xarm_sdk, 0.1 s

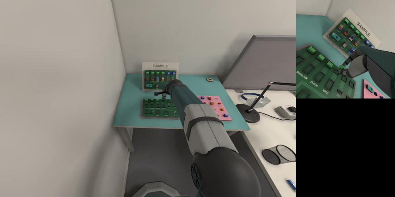R 111 714 68, -2 4 -100, 13 99 3, 2, tips 15 34 124, 16 56 126, 6 44 65. Base. Head 83 49. Camera -51 250 605, 7 65 -76, 99 -11 0
arm.set_servo_cartesian([110.9, 714.2, 68.3, 178.1, -1.7, 172.6])
arm.set_gripper_position(14)
arm.move_thumb(15.0, 33.7, 124.5)
arm.move_index(16.0, 56.2, 125.7)
arm.move_middle(6.0, 44.4, 64.9)
base.move(0.0, 0.0, 0.0)
head.move(83.4, 49.3)

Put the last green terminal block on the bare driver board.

arm.set_servo_cartesian([111.9, 714.7, 64.0, 180.1, -1.6, 172.5])
arm.set_gripper_position(0)
arm.move_thumb(15.8, 40.3, 122.8)
arm.move_index(16.9, 48.6, 123.7)
arm.move_middle(5.9, 44.3, 64.6)
base.move(-0.1, 0.0, 0.0)
head.move(83.5, 49.4)
